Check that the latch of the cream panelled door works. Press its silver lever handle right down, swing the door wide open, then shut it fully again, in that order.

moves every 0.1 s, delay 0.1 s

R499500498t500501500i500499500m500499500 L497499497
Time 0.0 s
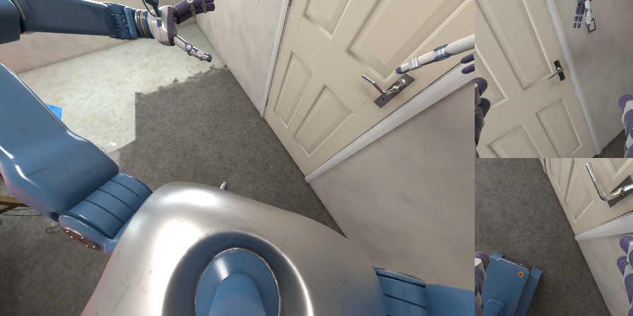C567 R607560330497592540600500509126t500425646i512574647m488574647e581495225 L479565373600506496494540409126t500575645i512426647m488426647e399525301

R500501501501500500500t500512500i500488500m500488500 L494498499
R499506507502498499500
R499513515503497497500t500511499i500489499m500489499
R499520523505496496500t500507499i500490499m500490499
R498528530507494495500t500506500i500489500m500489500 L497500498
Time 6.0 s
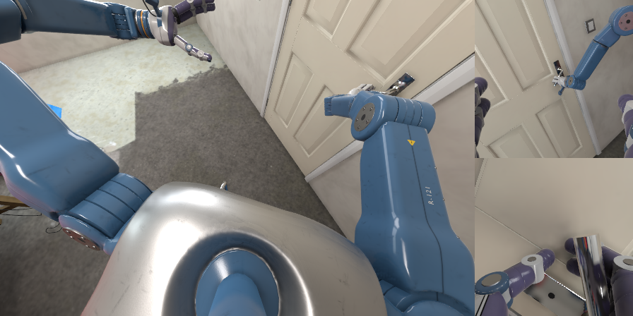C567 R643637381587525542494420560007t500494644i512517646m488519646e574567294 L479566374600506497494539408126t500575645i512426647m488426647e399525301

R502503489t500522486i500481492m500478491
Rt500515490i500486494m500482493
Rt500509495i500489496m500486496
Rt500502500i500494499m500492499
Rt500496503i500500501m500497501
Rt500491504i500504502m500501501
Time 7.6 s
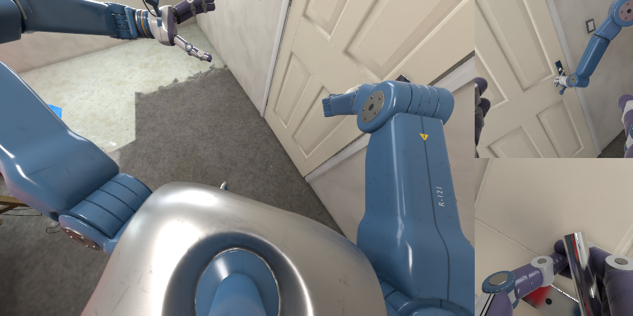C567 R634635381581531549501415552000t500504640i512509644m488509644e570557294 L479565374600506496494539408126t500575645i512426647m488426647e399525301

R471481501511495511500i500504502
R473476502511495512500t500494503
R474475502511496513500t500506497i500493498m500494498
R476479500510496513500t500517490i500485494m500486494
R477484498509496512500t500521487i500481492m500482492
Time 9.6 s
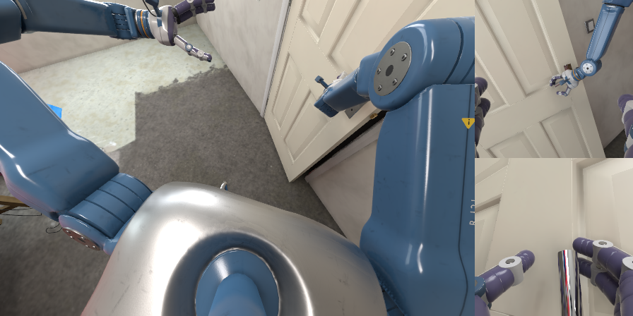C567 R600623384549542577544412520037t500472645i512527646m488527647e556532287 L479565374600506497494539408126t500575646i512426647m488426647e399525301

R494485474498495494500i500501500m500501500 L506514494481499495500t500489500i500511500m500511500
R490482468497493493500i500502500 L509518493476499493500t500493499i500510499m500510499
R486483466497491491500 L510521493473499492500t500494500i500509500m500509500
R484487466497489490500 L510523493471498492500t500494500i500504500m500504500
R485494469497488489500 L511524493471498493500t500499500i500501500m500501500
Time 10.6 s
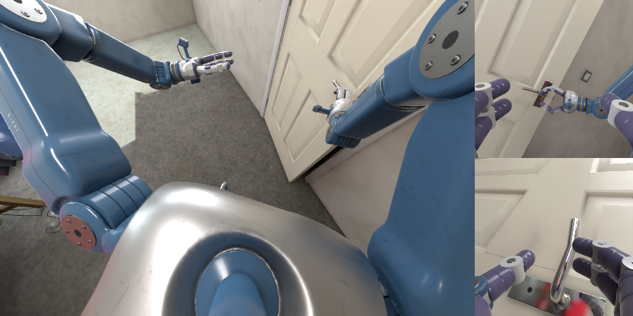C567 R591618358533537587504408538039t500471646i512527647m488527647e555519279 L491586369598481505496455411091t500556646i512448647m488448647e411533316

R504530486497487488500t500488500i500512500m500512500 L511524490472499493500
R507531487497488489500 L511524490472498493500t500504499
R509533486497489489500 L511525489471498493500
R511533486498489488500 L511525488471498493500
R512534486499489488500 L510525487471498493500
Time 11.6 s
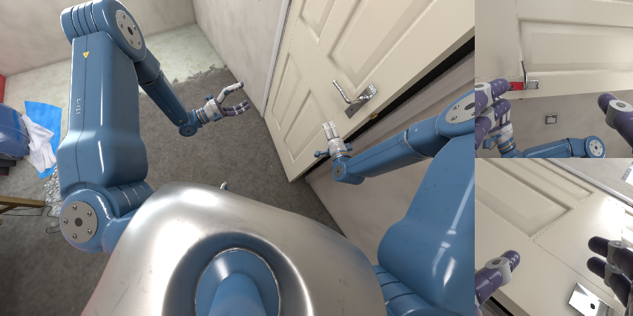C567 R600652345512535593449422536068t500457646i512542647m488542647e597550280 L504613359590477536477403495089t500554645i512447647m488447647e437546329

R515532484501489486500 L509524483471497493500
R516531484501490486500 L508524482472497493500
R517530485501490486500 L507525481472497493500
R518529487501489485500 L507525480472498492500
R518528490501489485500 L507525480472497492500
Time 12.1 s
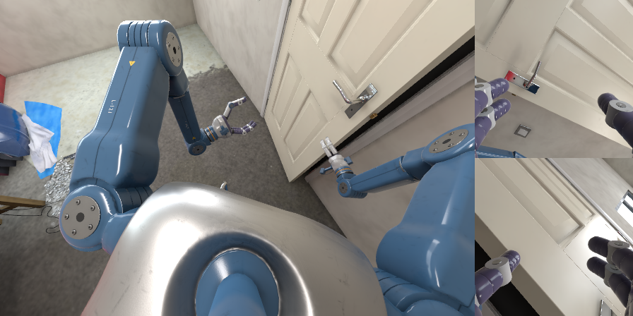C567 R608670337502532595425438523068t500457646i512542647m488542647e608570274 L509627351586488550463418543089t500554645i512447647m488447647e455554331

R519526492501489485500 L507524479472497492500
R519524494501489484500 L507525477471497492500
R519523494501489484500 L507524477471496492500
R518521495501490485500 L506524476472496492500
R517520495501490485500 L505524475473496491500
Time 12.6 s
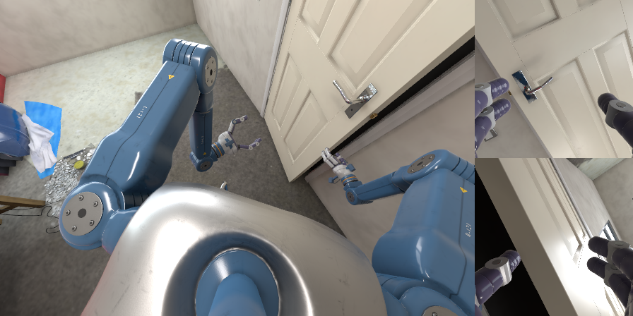C567 R619686334490531595407464502068t500457646i512542647m488542647e610589269 L513642340581506558448461576089t500554645i512447647m488447647e477563326

R517520496500489485500 L505523475473495491500
R516517496500490486500 L505520477475495492500
R513513495500492487500 L504516480480496493500
R508509495500494490500 L502511485486497495500
R503503496 L500505492493498497500
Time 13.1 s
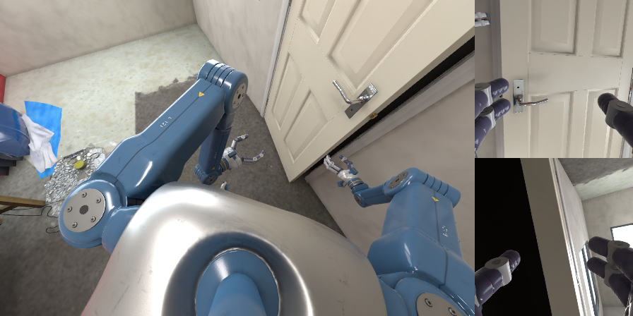C567 R627695332481533593402487485068t500457646i512542647m488542647e609600264 L515653329579519559440502580089t500554645i512447647m488447647e489569320

R500500497
hold
hold
R499497498
hold
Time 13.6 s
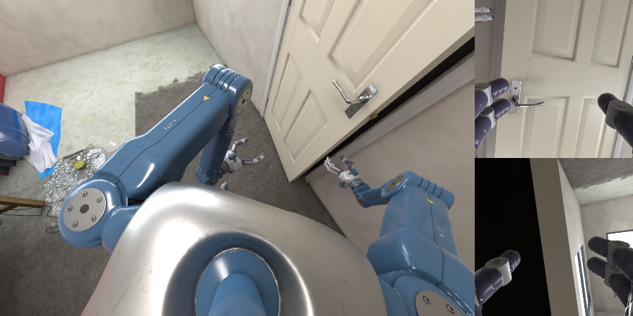C567 R628696332481534592402491483068t500457646i512542647m488542647e609602264 L515654328578521559439508578089t500554645i512447647m488447647e491570318

L500499497
L500499496
hold
hold
hold
R497498505501500498500
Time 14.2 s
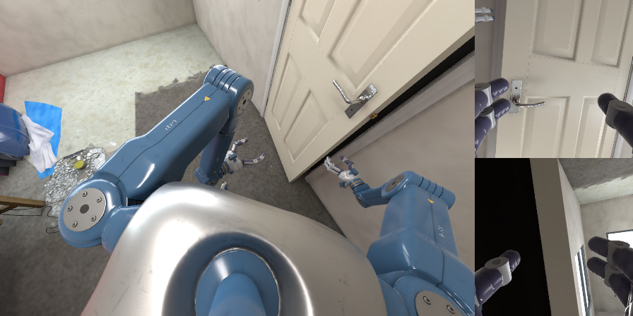C567 R628696332481534592402491483068t500457646i512542647m488542647e609601264 L515654327578521559439508578089t500554645i512447647m488447647e491570318

R495498513501500497500
R492498523501500495500
R490498529502500494500
R489497528503500493500
R490497522504501493500
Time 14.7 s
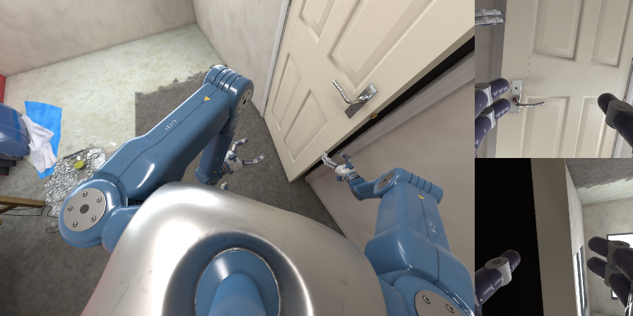C567 R626697343483532593402499482068t500457646i512542647m488542647e603605268 L515654327578521559439508578089t500554645i512447647m488447647e491570318

R489496512504501495500
R487497502504501497500
R486498496503500498500
R484499495502499500500
R482498495502498500500
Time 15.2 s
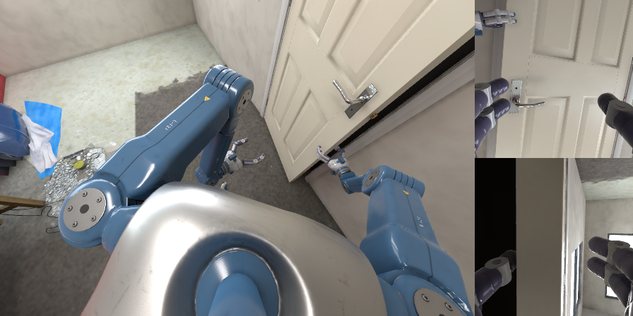C567 R620696348486527595402507483070t500455646i512542647m488542647e599606270 L515654327578521559439508578089t500554645i512447647m488447647e491570318

R477498494503498500500m500501500
R471498493503497501500
R466499493504497501500t500503499i500501500
R461499492504497501500m500501500
R457499493504497502500t500502499i500503500m500503500
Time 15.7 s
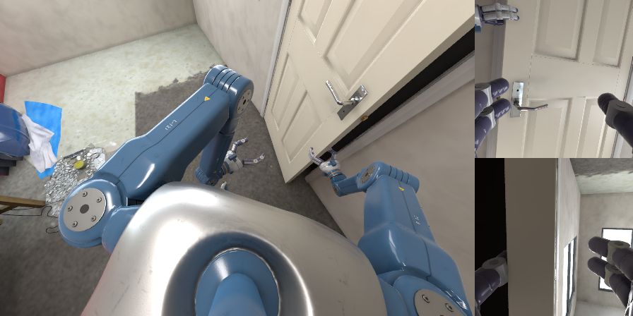C567 R609696347483522596402507481072t500454646i512542647m488542647e597606273 L515654327578521559439508578089t500554645i512447647m488447647e491570318

R453499495505497502500t500502500
R449499496506497501500t500499500i500504500m500503500
R447499497505498501500m500502500
R446499499505499501500t500498501i500503500m500503500
R445499500505499501500
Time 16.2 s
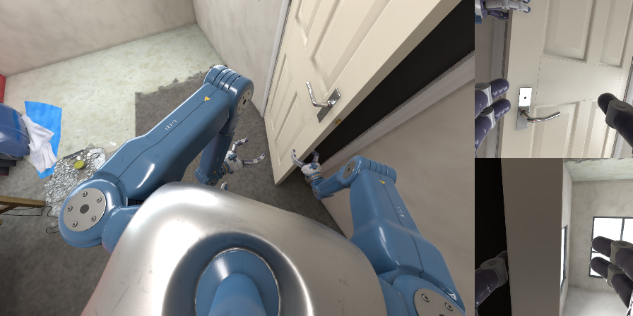C567 R583697345479514597403506478076t500453645i512546647m488546647e586608279 L515654327578521559439508578089t500554645i512447647m488447647e491570318

R445499501504500500500t500496501i500503500m500504500
R447498504503500500500t500498500i500503500
R446499506503500500500t500497500i500504500m500504500
R447499507503500500500
R448498507503500500500t500498500i500503500m500503500
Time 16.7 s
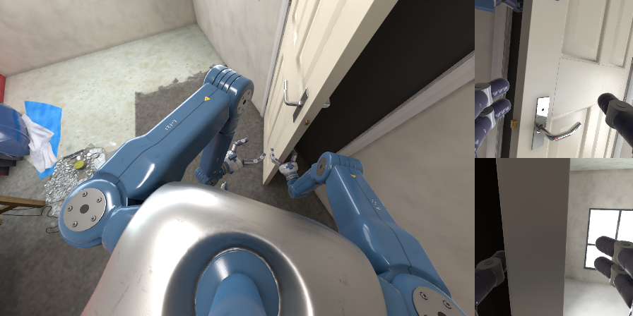C567 R552697348479506598403507478088t500446646i512550647m488550647e564612284 L515654327578521559439508578089t500554645i512447647m488447647e491570318

R453498508
R457499508501500499500
R463498509501499499500t500501500
R468498508
R474498506500498500500
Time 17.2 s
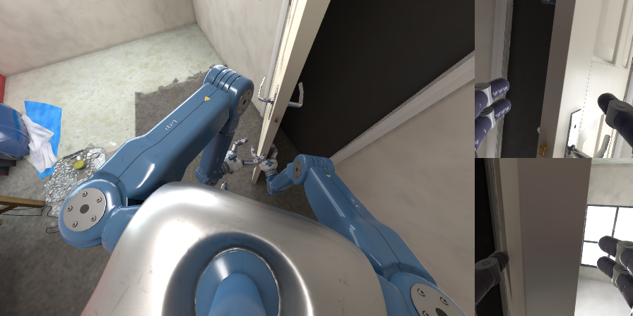C567 R530697353478503598403509478090t500446646i512552647m488552647e550615283 L515654327578521559439508578089t500554645i512447647m488447647e492570318

R478497505
R484497504
R487497502500499499500
R493498500
hold
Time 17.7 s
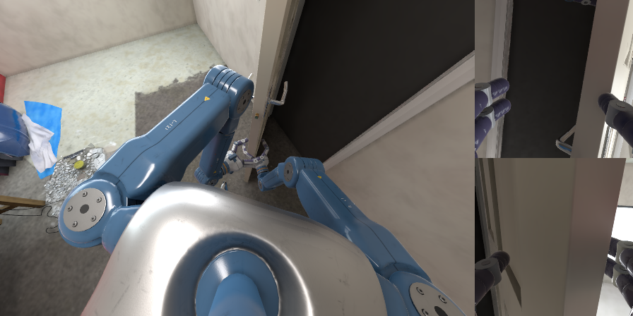C567 R520697356477504597403510476089t500446646i512553647m488552647e546615283 L515654327578521559439508578089t500554645i512447647m488447647e491570318

hold
hold
L495500504500498500500t500499500i500501500m500501500
Ri500498500 L490500511501496500500
L483499519503494500500
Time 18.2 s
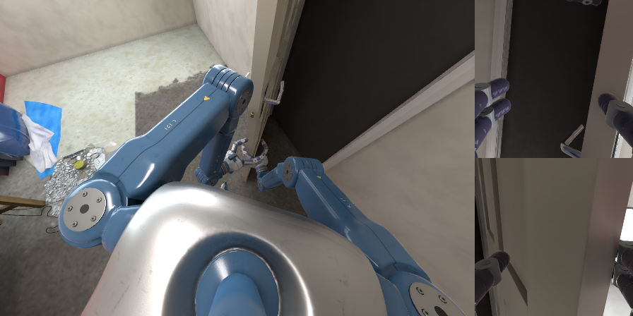C567 R520697356477504597403510476090t500446646i512554647m488553647e545615283 L514654328577521560438508578089t500554645i512447647m488447647e490570319

R499498498500500501500i500499500 L480499528504492499500
R498498494501500502500 L492500536507493497500
R497498489502499503500 L505501542509496496500
R495498480502498504500 L512500539509498496500
R493499471503498504500 L511500532507499497500
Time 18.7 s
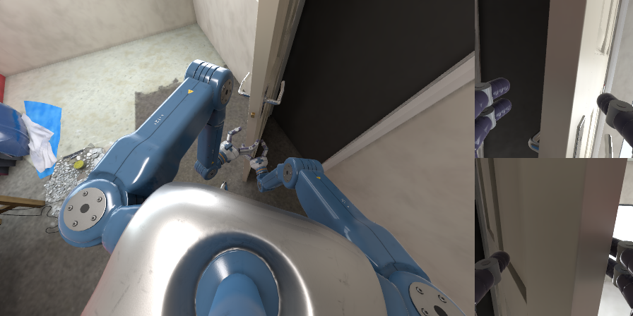C567 R519696353476502597403507476090t500446646i512553647m488553647e546616282 L511654348571510570430502571088t500553645i512448647m488448647e479571325

R490500462504498503500 L505500524506500497500
R490499457504497503500 L497499517505500497500
R492499460504497503500 L491499510503500497500
R494499466503498503500 L488500505502500498500
R495499473503499502500 L486500503501499499500
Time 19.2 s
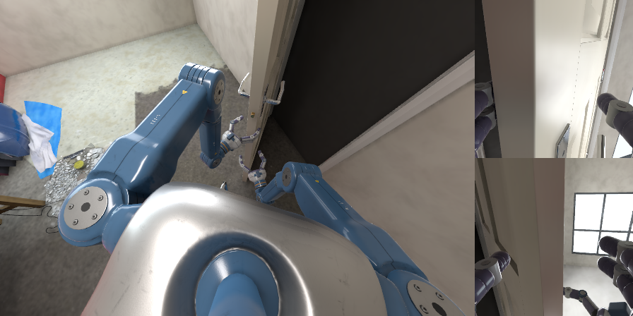C567 R515697336472496596404503472090t500446646i512553647m488553647e546620280 L511654358571500570430500571088t500553645i512448647m488448647e474574327

R496499481 L482500503501499499500i500501500m500501500
R498499490 L478500505501499499500t500495500i500504500m500504500
L474500507501498499500t500491500i500507500m500507500
L468500508501498498500t500487500i500510500m500510500
L464500510501497498500t500493501i500507501m500507501
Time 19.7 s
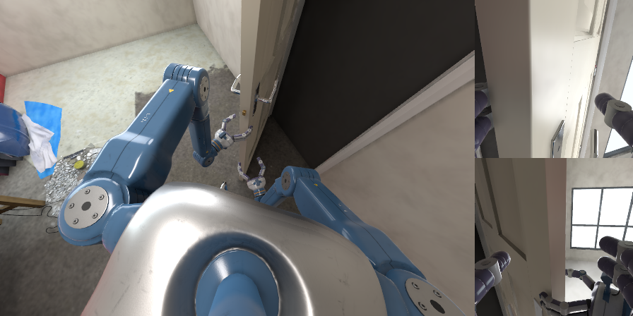C567 R514697328471493595404502471090t500446646i512553647m488553647e545622278 L501654361569497572428500569084t500549645i512448646m488448646e463576331

L458500513501497499500t500506500i500499500m500499500
L454499515501497499500i500498500m500498500
R499498499 L451499518502496500500
L450499519501496501500t500502500
L451499521501497501500m500502500
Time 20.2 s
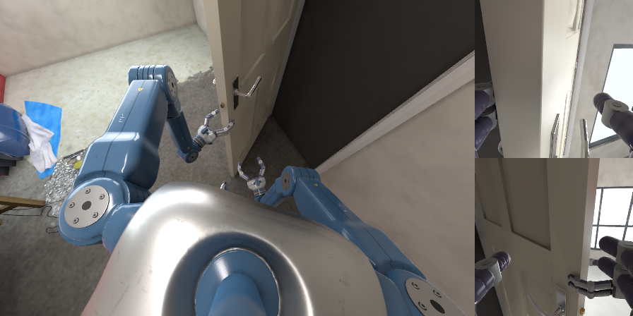C567 R514697328471493595404502471090t500446646i512553647m488553647e545622278 L477654371564494576424500565084t500550645i512449647m488449647e434577332

L451499524500497502500i500502500m500502500
L453499527500496503500m500503500
L456499529500496504500i500503500
L459498532499497505500i500503500
L460498535498497505500i500501500
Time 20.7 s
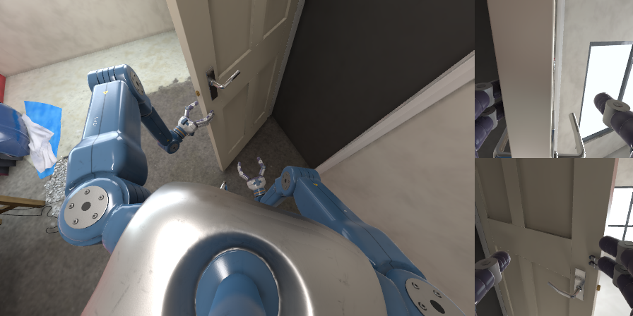C567 R514697328471493595404502471090t500446646i512553647m488553647e545622278 L452654386560496580420496560082t500550646i512450646m488451647e416575327

L462498537498496506500
L463498538497496507500
L467497538497497507500i500502500m500501500
L469497536497497508500i500502500
L472497534497496508500i500501500
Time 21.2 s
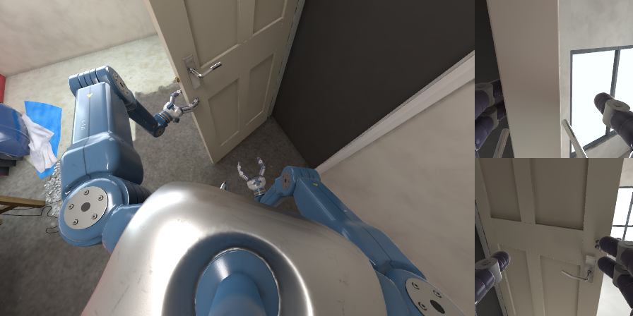C567 R514697328471493595404502471090t500446646i512553647m488553647e545622278 L435654404557505582418490557082t500550646i512450646m488451647e411575325

L475497531496496508500
L479497529497496508500
L482497526497496508500
L486498521497496507500
L487498518498497507500
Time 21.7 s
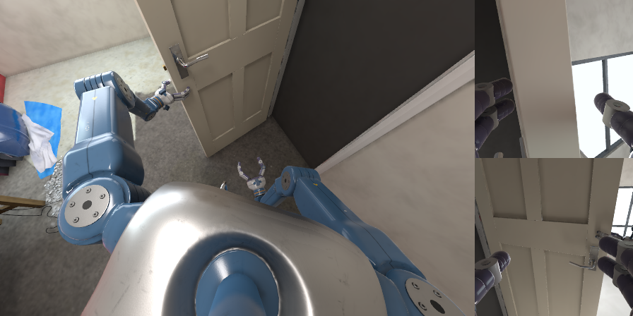C567 R514697328471493595404502471090t500446646i512553647m488553647e545622278 L421654423550518585417481553082t500550646i512451646m488452647e412579325

L489498514498497506500
L492497511499497505500
L493496508499497504500
L494496506499498504500
L495496503
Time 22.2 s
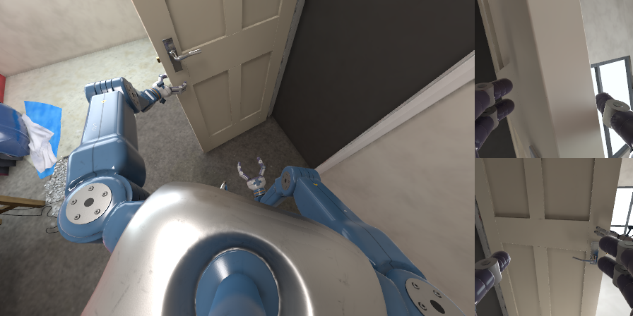C567 R514697328471493595404502471090t500446646i512553647m488553647e545622278 L416654432545524586417475550082t500550646i512451646m488452647e414583325

L497496500500499502500
L499496497500499502500
hold
hold
hold
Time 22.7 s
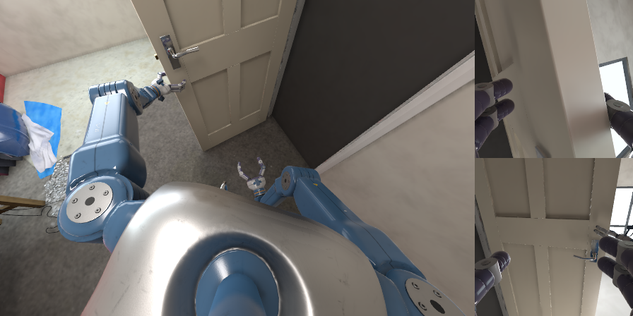C567 R514697328471493595404502471090t500446646i512553647m488553647e545622278 L415654434543525586417473549082t500551646i512451646m488452647e414584325

hold
hold
L499496495
hold
hold
hold
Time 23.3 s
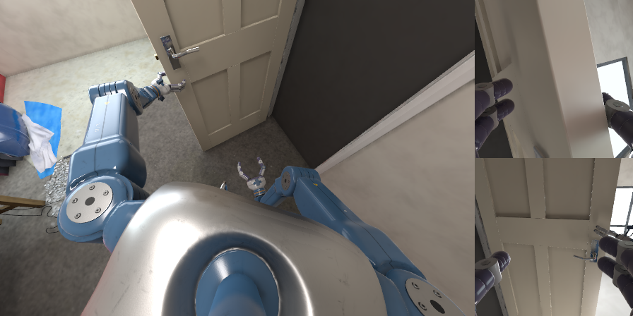C567 R514697328471493595404502471090t500446646i512553647m488553647e545622278 L415654435543525586417473549082t500550646i512451646m488452647e414584325

L501497492500500500500
L503497489500500499500
L505498486500501498500
L507498482501502497500
L509498479501502496500
L511498476501502495500t500498500
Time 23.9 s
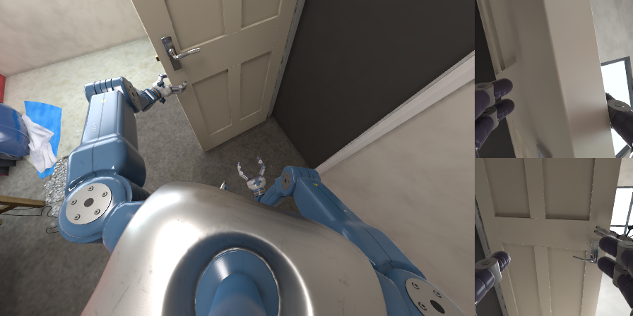C567 R514697328471493595404502471090t500446646i512553647m488553647e545622278 L417654431546523586417476551083t500551646i512451646m488452647e413581326

L514498472502503494500
L518498468503504493500
L522498463503504492500
L526499459503503492500t500497500
L529499456503503491500
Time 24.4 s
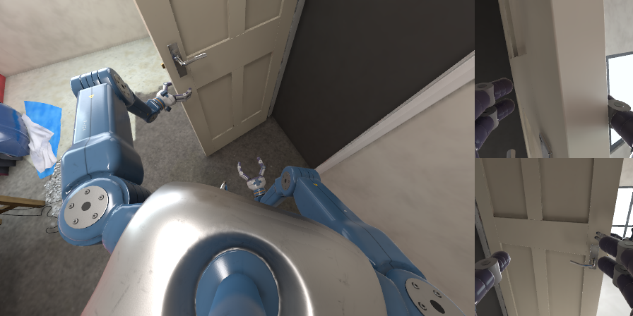C567 R514697328471493595404502471090t500446646i512553647m488553647e545622278 L427654416552514584417484554082t500551645i512451646m488452647e411575325

L531500454502504491500
L532500456501504492500
L534499458501504492500t500501500
L536499460501504493500t500501500
L537500460501504494500
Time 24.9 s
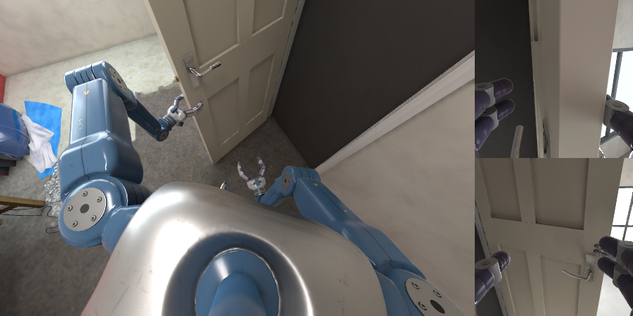C567 R514697328471493595404502471090t500446646i512553647m488553647e545622278 L444654394558503582419495558081t500549645i512451646m488452647e412572326

L539500461500504494500
L541500464499504495500
L543500467499504496500
L545499471499505496500t500498500
L547499474499505497500t500499500
